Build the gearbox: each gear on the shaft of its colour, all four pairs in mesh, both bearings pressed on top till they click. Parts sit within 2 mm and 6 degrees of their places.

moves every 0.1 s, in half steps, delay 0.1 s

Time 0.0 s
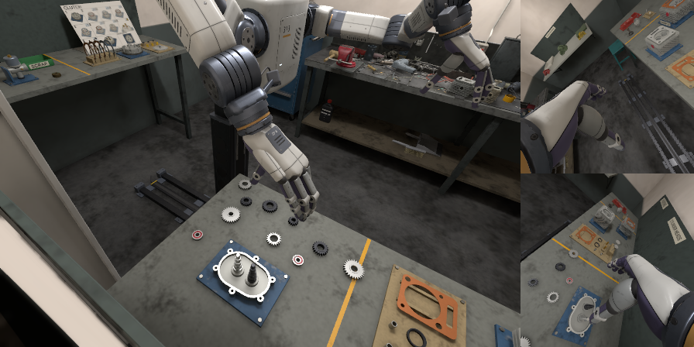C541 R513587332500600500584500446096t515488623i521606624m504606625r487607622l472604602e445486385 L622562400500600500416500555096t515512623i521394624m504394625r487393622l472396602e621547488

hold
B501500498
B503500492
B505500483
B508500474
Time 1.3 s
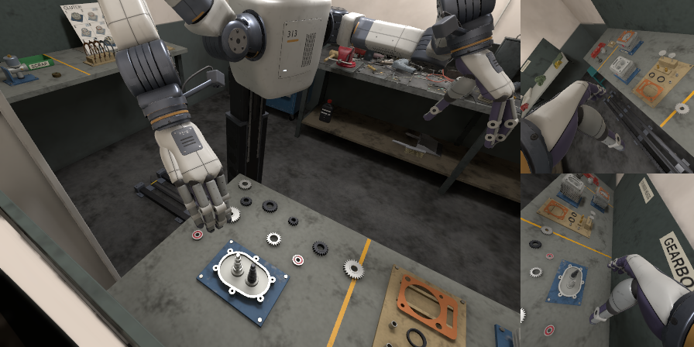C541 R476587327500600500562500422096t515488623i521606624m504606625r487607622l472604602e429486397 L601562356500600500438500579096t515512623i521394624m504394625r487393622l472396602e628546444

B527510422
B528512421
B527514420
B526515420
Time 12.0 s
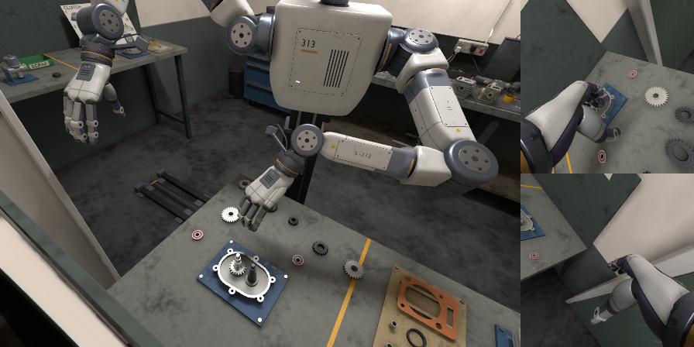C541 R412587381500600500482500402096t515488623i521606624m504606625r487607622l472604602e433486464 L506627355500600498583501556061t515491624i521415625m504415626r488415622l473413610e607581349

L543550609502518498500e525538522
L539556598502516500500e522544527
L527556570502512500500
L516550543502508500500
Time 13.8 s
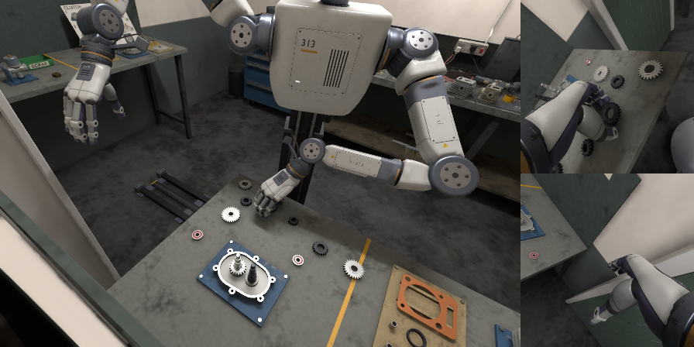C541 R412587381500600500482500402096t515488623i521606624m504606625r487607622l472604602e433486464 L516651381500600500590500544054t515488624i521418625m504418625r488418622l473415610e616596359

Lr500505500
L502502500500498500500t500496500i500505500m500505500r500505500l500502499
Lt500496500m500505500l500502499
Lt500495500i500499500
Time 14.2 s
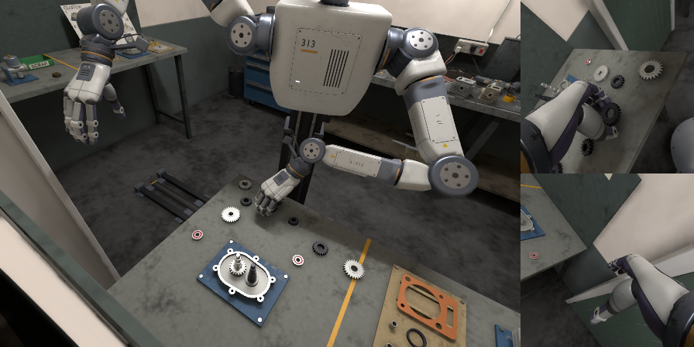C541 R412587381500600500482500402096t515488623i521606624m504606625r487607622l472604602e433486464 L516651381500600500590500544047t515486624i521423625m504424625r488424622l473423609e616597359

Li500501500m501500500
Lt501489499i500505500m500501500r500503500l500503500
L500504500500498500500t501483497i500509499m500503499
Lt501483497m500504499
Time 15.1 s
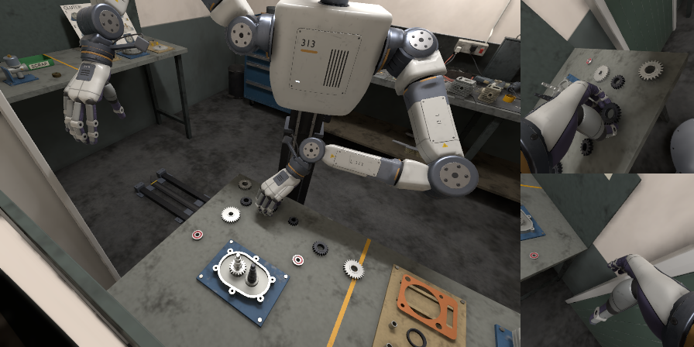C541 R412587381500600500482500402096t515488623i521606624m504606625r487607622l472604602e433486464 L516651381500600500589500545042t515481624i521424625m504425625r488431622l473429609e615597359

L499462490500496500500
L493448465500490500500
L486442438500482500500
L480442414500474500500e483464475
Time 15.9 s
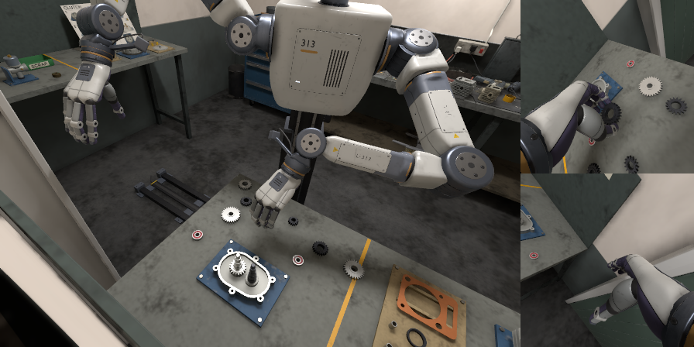C541 R411587381500600500482500402096t515488623i521606624m504606625r487607622l472604602e434486464 L510632354500600501573499568042t515482624i521424625m504426625r488431622l473429609e611586352

L475466388498466500500e465476487
L475472388498466502500e461478489
L476480394498468502500e459482490
L481496419500476500500e464494497
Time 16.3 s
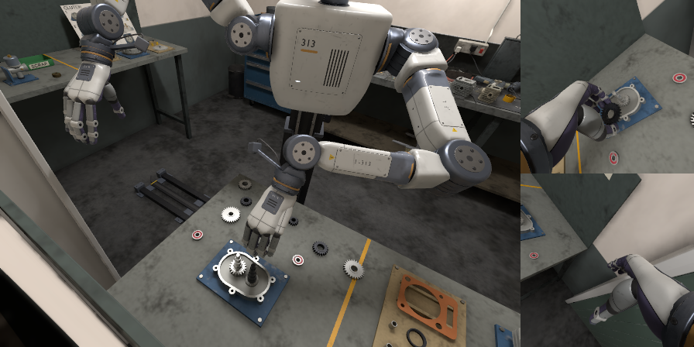C541 R411587381500600500482500402096t515488623i521606624m504606625r487607622l472604602e433486464 L505625330500600500554500584042t515482624i521424625m504426625r488431622l473429609e604581349

L488506444500482500500e474498500
L495508475e488500500
L499504494
hold
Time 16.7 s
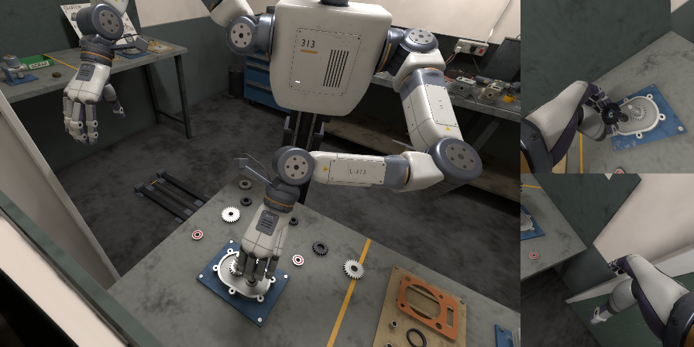C541 R411587381500600500482500402096t515488623i521606624m504606625r487607622l472604602e434486464 L503626319500600501544499590042t515482624i521424625m504426625r488431622l473429609e598580349

L500500500
hold
L500502500498498502500
L498508500495498503500
L500526500
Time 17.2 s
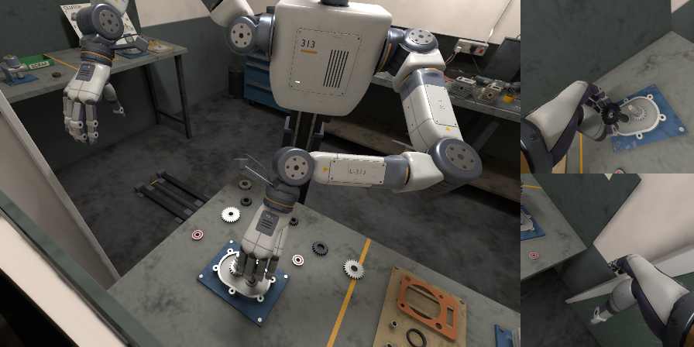C541 R411587381500600500482500402096t515488623i521606624m504606625r487607622l472604602e434486464 L503626319500600500544500590042t515482624i521424625m504426625r488431622l473429609e598580349

L500544500
L500556500
L498556500
L500544500
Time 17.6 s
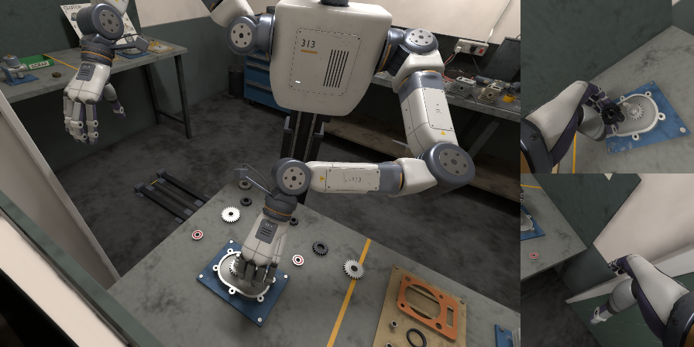C541 R412587381500600500482500402096t515488623i521606624m504606625r487607622l472604602e434486464 L503635319499600498544502590042t515482624i521424625m504426625r488431622l473429609e598585351

L502532500e499510506
L500526500e497504504
L500522500
L500512502
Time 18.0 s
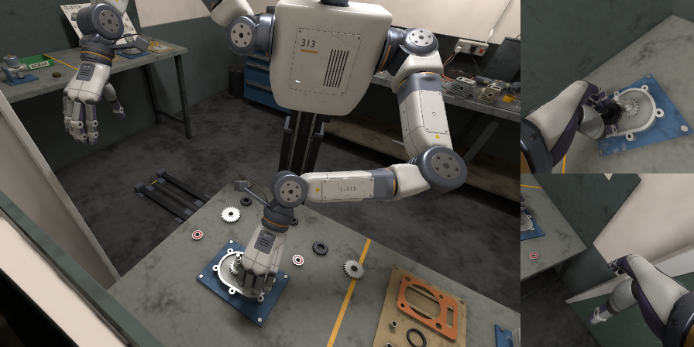C541 R411587381500600500482500402096t515488623i521606624m504606625r487607622l472604602e433486464 L503643319499600498544502590042t515482624i521424625m504426625r488431622l473429609e597587352

hold
hold
Lt501488498i500508499m501505499
L500498500t500496500i500503500m500502500
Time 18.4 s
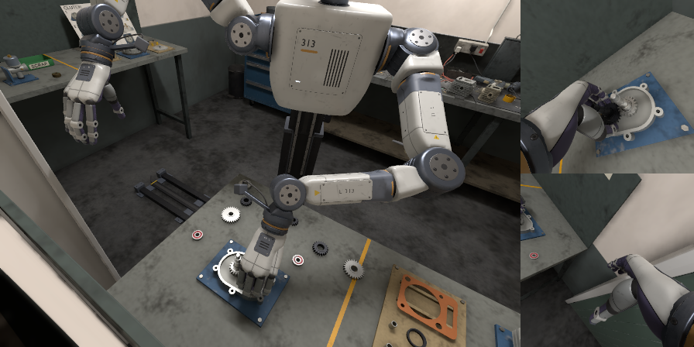C541 R412587381500600500482500402096t515488623i521606624m504606625r487607622l472604602e433486464 L503644319499600498544502590042t515482624i521424625m504426625r488431622l473429609e597588353

Lt500501500i500499500m500499500r500499500l500499500
L500492500t500503500i500497500m500497500r500496500l500496500
L500472500t500505500i500495500m500495500r500494500l500494500
L500450502t500508500i500492500m500492500r500486500l500486500
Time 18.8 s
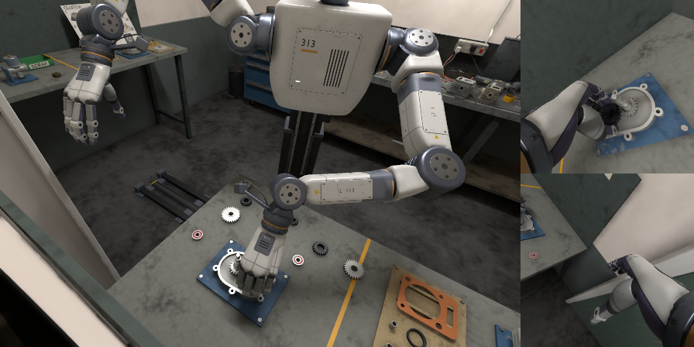C541 R411587381500600500482500402096t515488623i521606624m504606625r487607622l472604602e433486464 L503643319499600498544502590046t515484624i521422625m504423625r488429622l473427609e597588353

L500424514500504500500t500506500i500495500
L497414536500508498500m500496500l500492500e507462481
L494434572500518498500e506474487
L489468606502526498500t501500500e505494497
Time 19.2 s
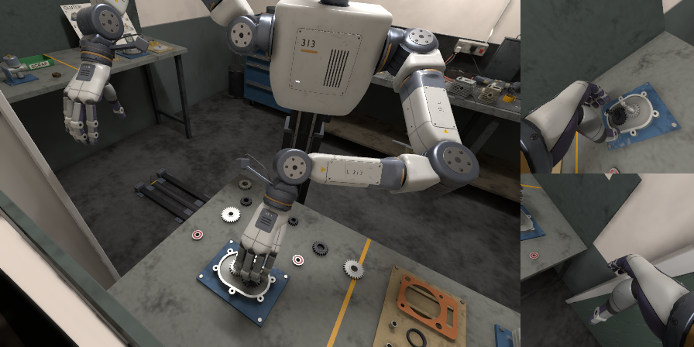C541 R412587381500600500482500402096t515488623i521606624m504606625r487607622l472604602e433486464 L502627325499600498548502588059t514490624i521416625m504416625r488416622l472414609e599582350

L489492622502530498500e501508504
L489502624500532498500e495514507
L489512624500532500500e489518509
L489516624502532500500e483520510
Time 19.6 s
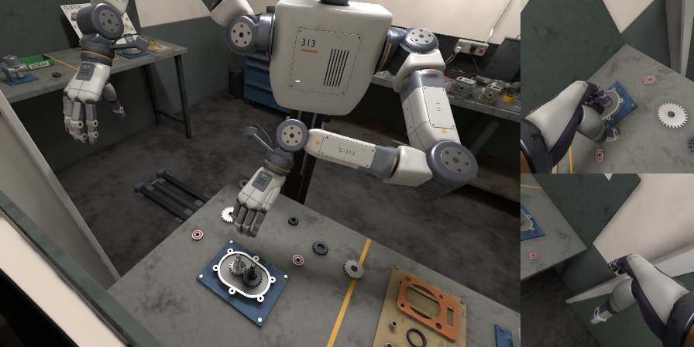C541 R411587381500600500482500402096t515488623i521606624m504606625r487607622l472604602e433486464 L500625347499600498564502577059t515490624i521416625m504416625r488416622l472414609e599583350

L489520624502532498500e476522513
L489524622502532498500e470524516
L489530622502532498500e465528519
L490534618500530500500e463530521
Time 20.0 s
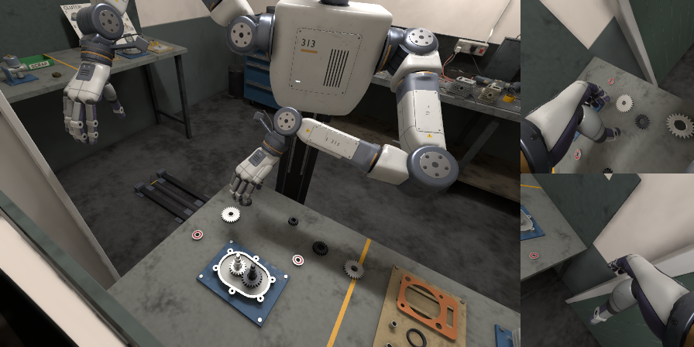C541 R412587381500600500482500402096t515488623i521606624m504606625r487607622l472604602e433486464 L497630377500600499582501557059t515490624i521416625m504416625r488416622l472414609e594587353

L491540612500528500500e462532525
L492544602502526498500e466532528
L494546576502520498500e476528525
L495542548502512500500
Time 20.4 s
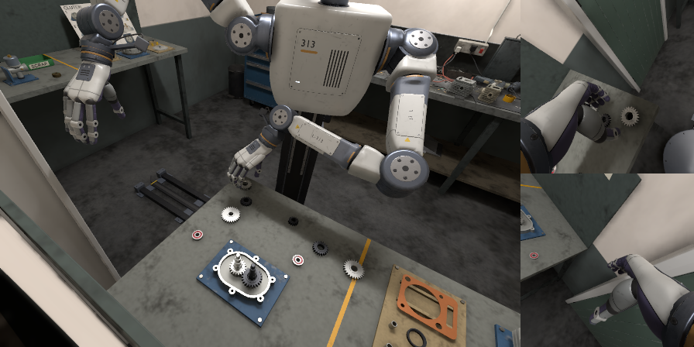C541 R411587381500600500482500402096t515488623i521606624m504606625r487607622l472604602e434486464 L495639400500600500592500539059t515490624i521416625m504416625r488416622l472414609e586594358

L499526520500506500500
hold
L500500500
hold
L500502500t500499500r500503500l500502500
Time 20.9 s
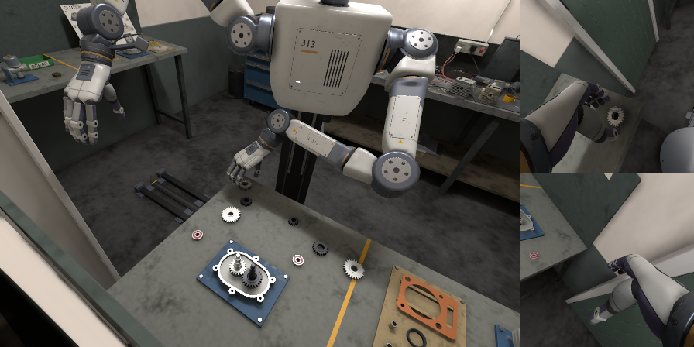C541 R412587381500600500482500402096t515488623i521606624m504606625r487607622l472604602e434486464 L495643404500600500593500536059t515490624i521416625m504416625r488416622l472414609e584597361

L500516500t500494500i500503500m500501500
L502532498502498502500t500497500m500503500
L502536498t500493500i500504500m500502500
L500532500t499500500i500501500m501500500
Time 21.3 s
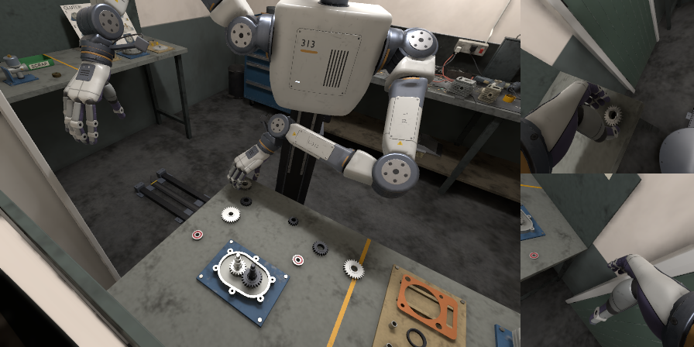C541 R411587381500600500482500402096t515488623i521606624m504606625r487607622l472604602e434486464 L495648404499600500593500536053t515487624i521419625m504418625r488418622l472416609e585599362

L500520500t500501500m500501500
hold
Lm500501500
Lt500503500
Lt500496500i500505500m500505500r500505500l500506500
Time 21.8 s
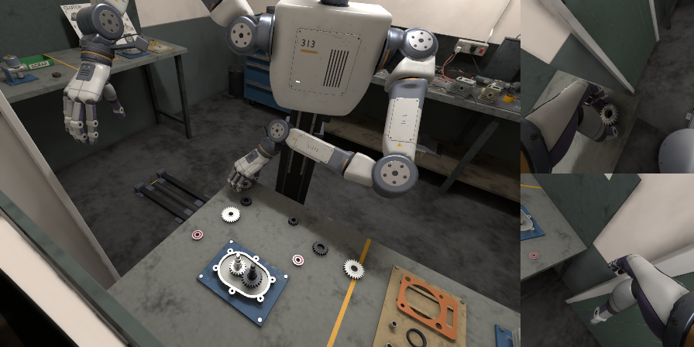C541 R411587381500600500482500402096t515488623i521606624m504606625r487607622l472604602e434486464 L495651404499600500593501536051t515486624i521419625m504419625r488419622l472416609e586601363

hold
Li500505500m500505500r500505500
Lt500496500i500505500m500505500r500505500l500505500
Lt500496500m500505500
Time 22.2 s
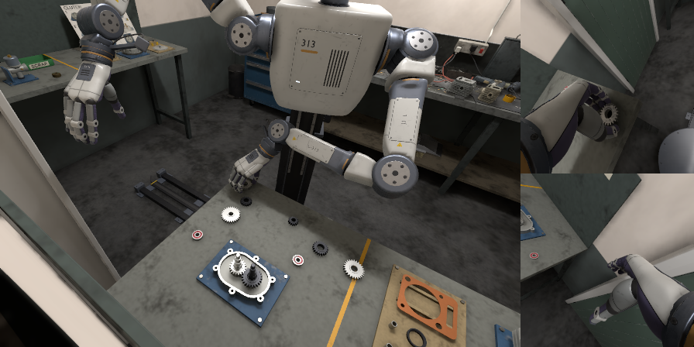C541 R412587381500600500482500402096t515488623i521606624m504606625r487607622l472604602e434486464 L495651404499600501593500536046t515484624i521424625m504424625r488424622l472422609e586601363

Lt500495500
L500502498500498500500t500496500m500500499r500504500l500504500
Lt501489498i500504499m500501499
Lt501483497i499507498m500503499
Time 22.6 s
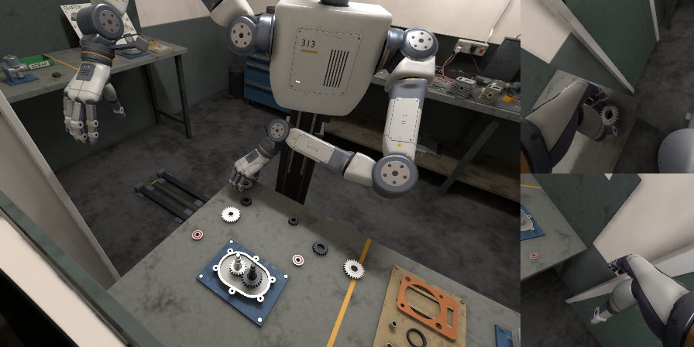C541 R412587381500600500482500402096t515488623i521606624m504606625r487607622l472604602e434486464 L495651404499600501593500537043t515484625i521426626m504426625r488428622l472427609e586601363

Lt502483497i499508498
Lt501484497i499510498m500506499r500502500l500502500
hold
L498500498500498500500
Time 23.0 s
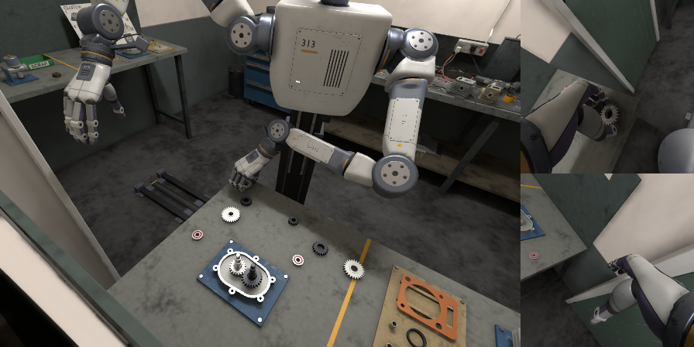C541 R412587381500600500482500402096t515488623i521606624m504606625r487607622l472604602e434486464 L495651404499600501593500537040t515482624i521426625m504426625r488431622l472429609e586601363

Lt501484497
L498496498
L501480496e495488493
L499462490498498500500e494478485
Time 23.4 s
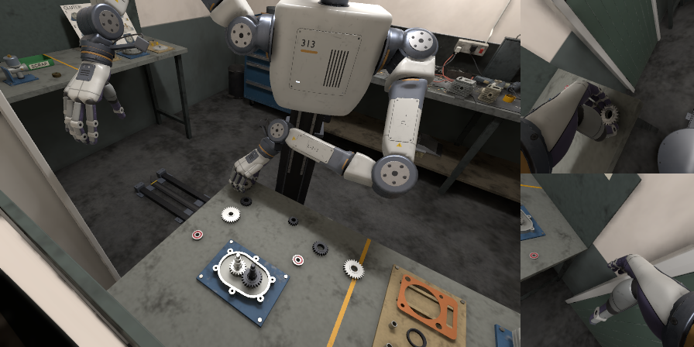C541 R411587381500600500482500402096t515488623i521606624m504606625r487607622l472604602e434486464 L495650404500600501592500538040t515481624i521426625m504427625r488432622l472430609e586601363

L499450462500494500500e501470478
L497446431500488500500e514464470
L499450403500486500500e525460467
L497454389500484500500e529458468
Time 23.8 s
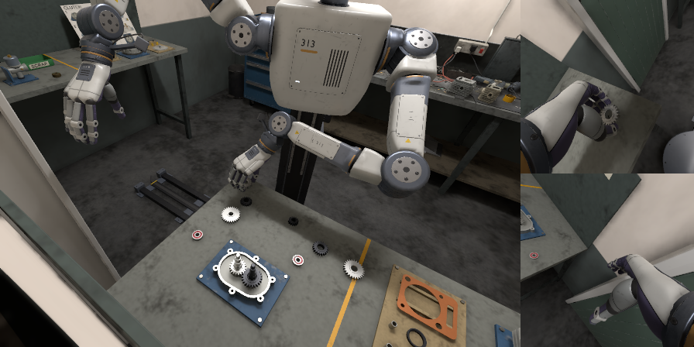C541 R411587381500600500482500402096t515488623i521606624m504606625r487607622l472604602e433486464 L495640393499600500590500543040t515481624i521426625m504427625r488432622l472430609e587595358

L498458383500482500500e528456470
L496462382500482500500
L496466382498482500500
L496468380498482500500
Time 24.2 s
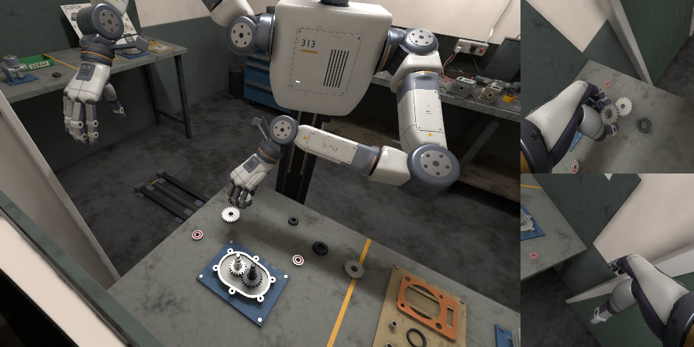C541 R412587381500600500482500402096t515488623i521606624m504606625r487607622l472604602e434486464 L495631368500600501584500555040t515481624i521426625m504427625r488432622l472430609e593586352

L497472378500480500500e512466484
L499476379500480500500e506466485
L498480381498482500500e502472488
L497486389498484500500t500484497i500510499e495478491
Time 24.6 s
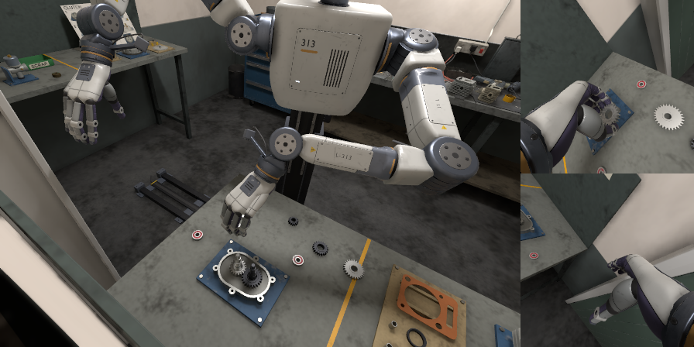C541 R411587381500600500482500402096t515488623i521606624m504606625r487607622l472604602e433486464 L494626342500600500575500566040t515481624i521426625m504427625r488432622l472430609e596579349

L498498413500486500500
L498508441500490502500
L498508471
L499504492
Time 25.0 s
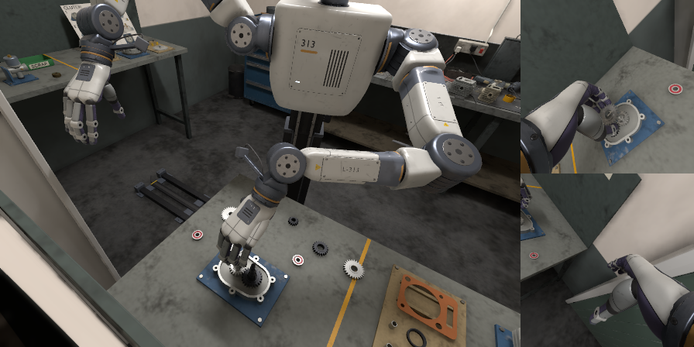C541 R411587381500600500482500402096t515488623i521606624m504606625r487607622l472604602e434486464 L494626326500600501569500572040t514481624i521426626m504426625r488432622l472430609e595577348

hold
hold
L500502500498498500500
L498508500498496502500
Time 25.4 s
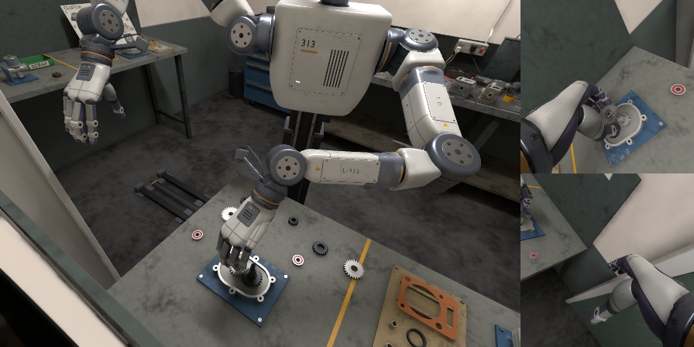C541 R411587381500600500482500402096t515488623i521606624m504606625r487607622l472604602e434486464 L494626325499600500569500572040t514481624i521427626m504426625r488432622l472430609e595577348

L498524502
L500538502
L500544500
L500544500
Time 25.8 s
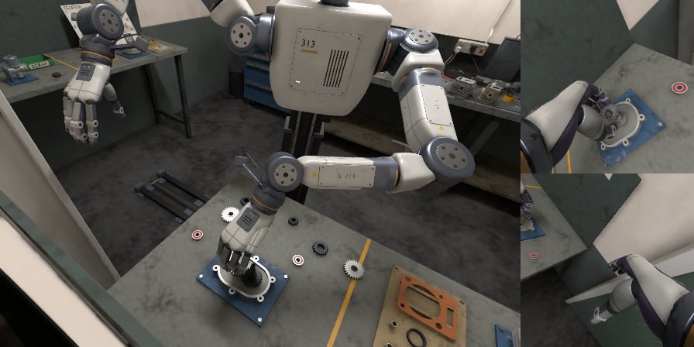C541 R411587381500600500482500402096t515488623i521606624m504606625r487607622l472604602e434486464 L494632325499600499568501573040t514481624i521427626m504426625r488432622l472430609e594580349

L500536500
L500526500
L500520500
L500518500e500502502
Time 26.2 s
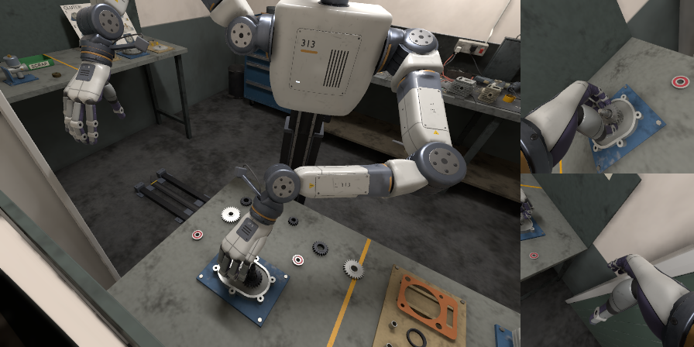C541 R411587381500600500482500402096t515488623i521606624m504606625r487607622l472604602e434486464 L494639325499600499568501573040t514481624i521426626m504426625r488432622l472430609e594584351

L500510502
hold
L500500502
hold
Lt502488498i500508498m500505499
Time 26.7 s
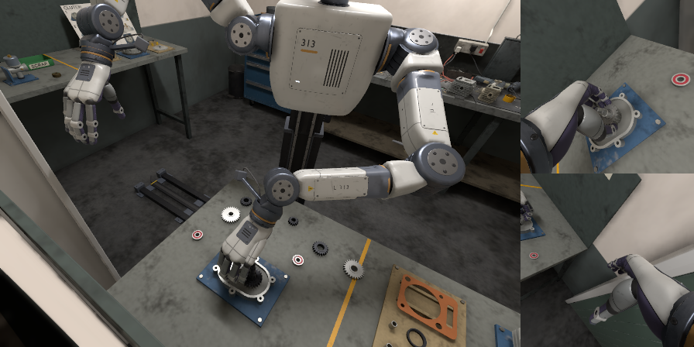C541 R411587381500600500482500402096t515488623i521606624m504606625r487607622l472604602e433486464 L494641325499600499568502573040t513481624i521426626m504426625r488432622l472430609e594584351

Lt501496500i500503500m500502500
L500498500t500501500i500499500m500499500r500499500l500499500
Lt500503500i500497500m500497500r500496500l500496500
L500492500t500505500i500495500m500495500r500494500l500494500
L500472500t501507500i500491500m500492500r500487500l500487500
L504450501t501504500i500494500m500495500
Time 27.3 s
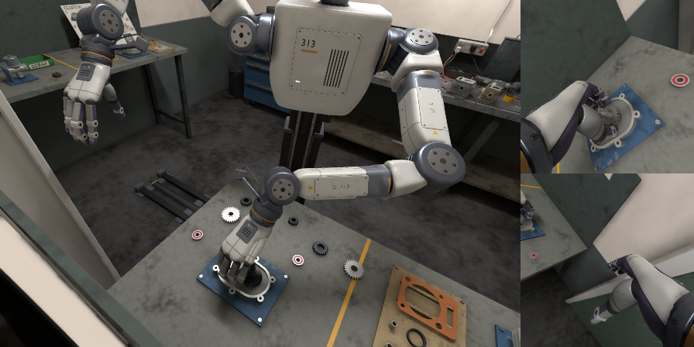C541 R411587381500600500482500402096t515488623i521606624m504606625r487607622l472604602e433486464 L493640326499600499568501573048t513485624i521422626m504422626r488427622l472426609e594584351

L520426505500496500500t501502500i500497499
L542418514500492500500e541462481
L577442525500488500500i500501500
L606480535502484498500
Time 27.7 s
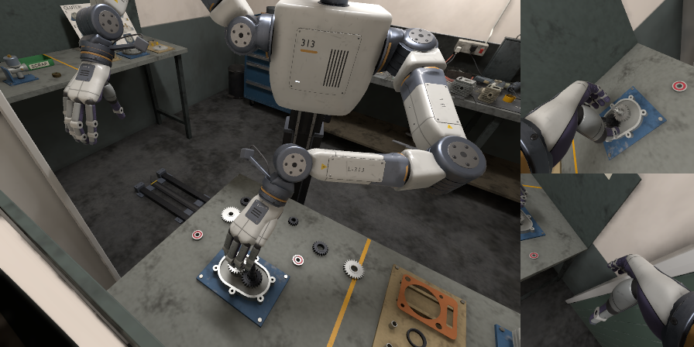C541 R411587381500600500482500402096t515488623i521606624m504606625r487607622l472604602e433486464 L500625328498600499565502576055t514488624i521418625m504418626r488418622l472416609e599578348

L618512541502484498500
L616528538502484498500e602518524
L616542540502482498500e599518532
L610548537502482498500e596516538
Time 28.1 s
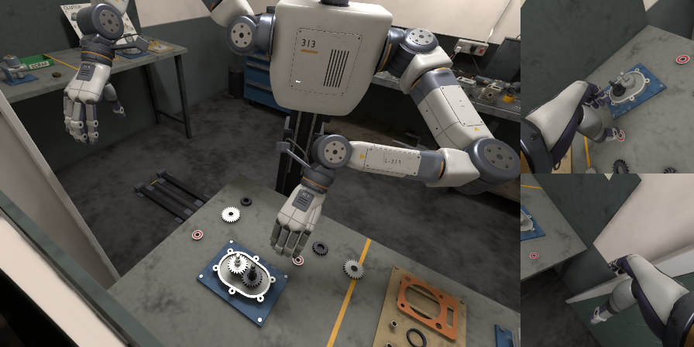C541 R412587381500600500482500402096t515488623i521606624m504606625r487607622l472604602e433486464 L524627336499600499555501583055t514489624i521418626m504418626r488418622l472416609e620580351

L604554537500484498500
L596558534500486498500
L573554524502490498500
L546544515502494498500
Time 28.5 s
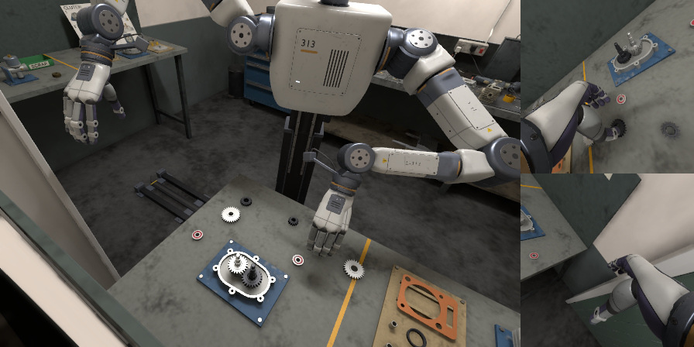C541 R412587381500600500482500402096t515488623i521606624m504606625r487607622l472604602e433486465 L546639344500600500545501589055t514489624i521418626m504418626r488418622l472416609e639584361

L519526507
L504510503500498500500
hold
hold
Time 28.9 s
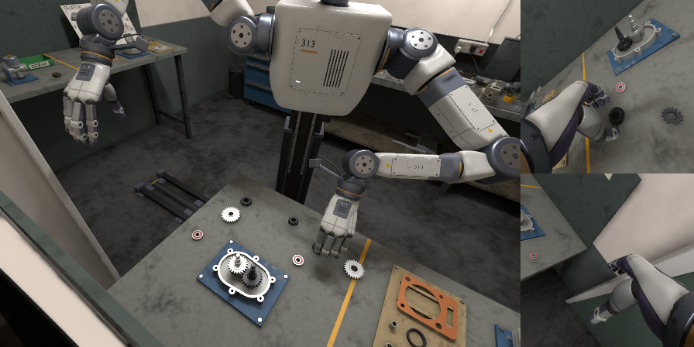C541 R411587381500600500482500402096t515488623i521606624m504606625r487607622l472604602e433486464 L550643345500600500543500590055t514489624i521418626m504418626r488418622l472416609e644586365

L500514500t501499500r500503500l500502500
L500532498t501494500i500503500m500502500
L498538500t500499500i500501500m500501500r500502500e494510503
L498534500t500493500i500504500m500503500
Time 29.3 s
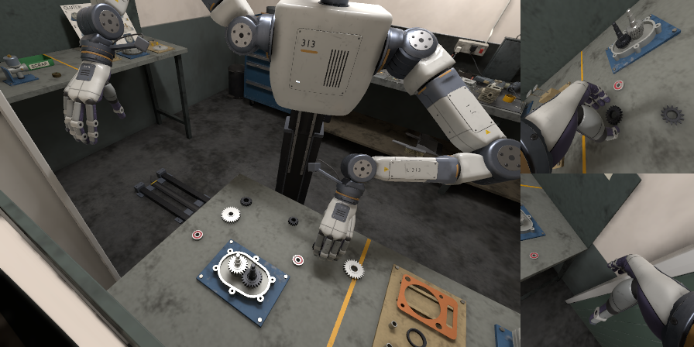C541 R412587381500600500482500402096t515488623i521606624m504606625r487607622l472604602e434486464 L550648345500600500543500590051t515486624i521420626m504419626r488420622l472418609e644588366

L498520500t499500500i500501500
Lt500501500
Lt500502500
L502502500500500498500m501500500
hold
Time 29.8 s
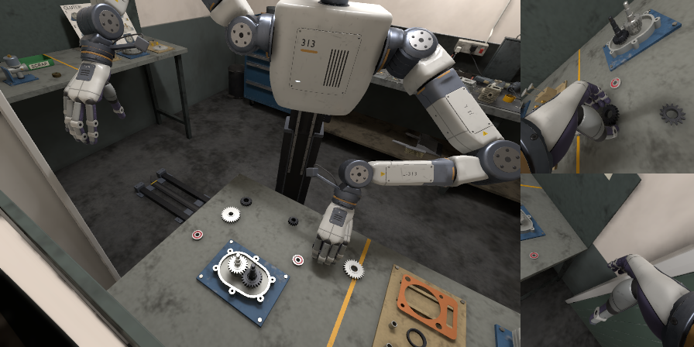C541 R412587381500600500482500402096t515488623i521606624m504606625r487607622l472604602e433486464 L549651345500600500543500590049t515485624i521421626m504421625r488420622l472418609e643589366

hold
Lt500495500i500505500m500505500r500505500l500505500
hold
Lm500505500r500505500l500505500
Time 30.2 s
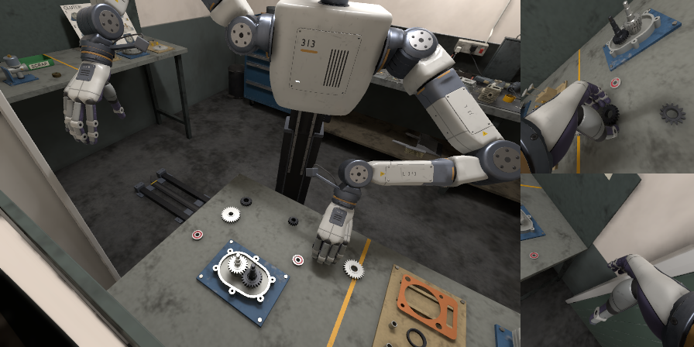C541 R411587381500600500482500402096t515488623i521606624m504606625r487607622l472604602e433486464 L549651345500600500543500590046t515483624i521422626m504423625r488422622l472421609e643589366

L502500502500502500500t500496500i500506500m500505500r500506500l501505500
Lt500496500i500506500m500505500
Li500505500m500501500
L500502500i500502499m500501499r500504500l500504500
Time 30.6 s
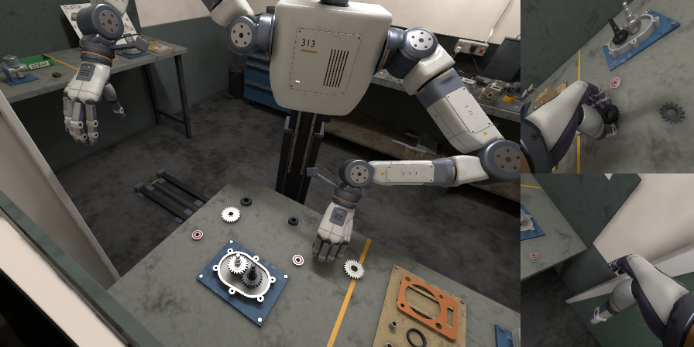C541 R412587381500600500482500402096t515488623i521606624m504606625r487607622l472604602e433486464 L550651345500600499544501590038t515480624i521426626m504427626r488429622l473426609e643589366

Lt501492499i500504499m500502499
Lt501487498i500507499m500503499
L500502498500502500500t501487497i500507499
Lt501486497i499508498m500505499r500502500l500502500
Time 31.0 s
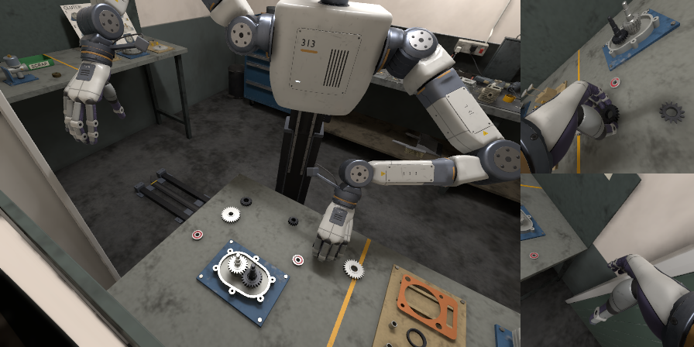C541 R412587381500600500482500402096t515488623i521606624m504606625r487607622l472604602e433486464 L550651345500600500544500590037t515479624i521427626m504427625r488432622l473430609e643589366

Ll500503500
L500500500
L500494500i500508499
L496478497
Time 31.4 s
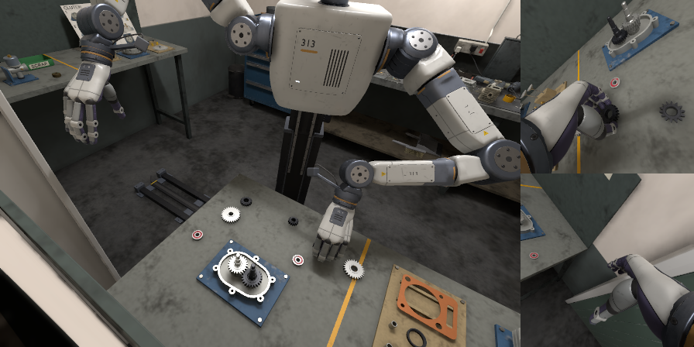C541 R411587381500600500482500402096t515488623i521606624m504606625r487607622l472604602e433486464 L550651345500600500545500589036t515479624i521427625m504428625r488434622l472432609e644588366

L489458494
L466444481
L438434467e444478454
L415436456
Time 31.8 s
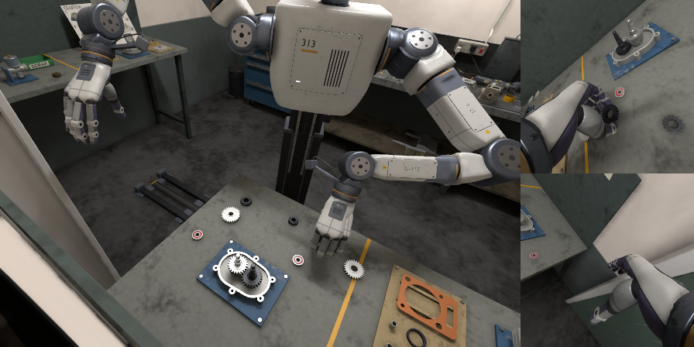C541 R412587381500600500482500402096t515488623i521606624m504606625r487607622l472604602e433486464 L545641342500600499545501590036t515478624i521427626m504428625r488434622l472433609e641586363

L402442448
L397450445
L393452445e392478463
L395460445500498500500e395476471
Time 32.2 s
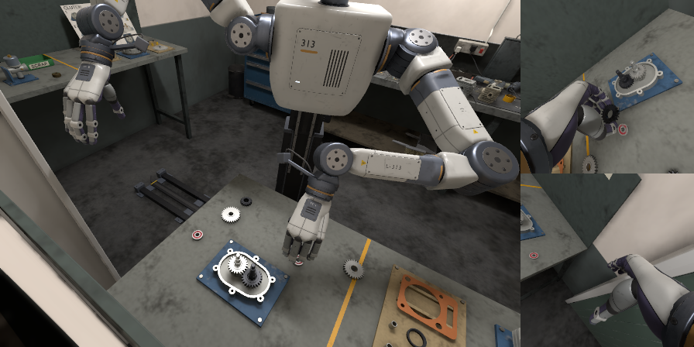C541 R411587381500600500482500402096t515488623i521606624m504606625r487607622l472604602e434486464 L527631332500600500545500589036t515478624i521427626m504428625r488434622l472433609e622583353

L400470448e398480482
L421490459e420490493
L446506470e446498499
L474510484
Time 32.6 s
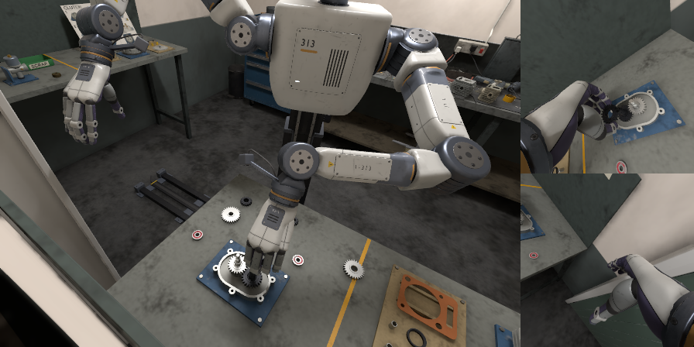C541 R411587381500600500482500402096t515488623i521606624m504606625r487607622l472604602e434486464 L505625321501600500544499590036t515478624i521427626m504428625r488434622l472433609e601578348

hold
hold
L502500500
hold
